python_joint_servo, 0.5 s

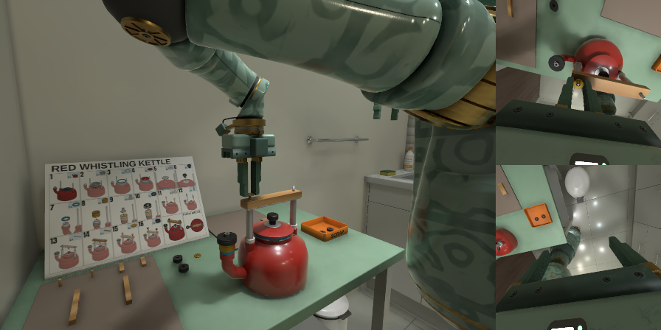R joints 163 51 -138 111 -87 108 -172, 381 -297 410, 3 1 -100, -1 -100 -1, 110. L joints 127 69 -123 127 -112 98 27, 359 307 225, -1 0 -100, 3 -100 0, 19. Torso joints 392. Base. Camera -42 570 345, 83 -54 -13, -54 -84 0
right.servo_j([2.850, 0.898, -2.404, 1.932, -1.515, 1.880, -3.003])
right.gripper.move(0.110)
left.servo_j([2.222, 1.197, -2.150, 2.221, -1.951, 1.711, 0.467])
left.gripper.move(0.019)
torso.move(0.392)
base.move(0.000, 0.000, 0.000)

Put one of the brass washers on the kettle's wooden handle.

left.servo_j([2.197, 1.196, -2.154, 2.222, -1.964, 1.685, 0.482])
left.gripper.move(0.015)
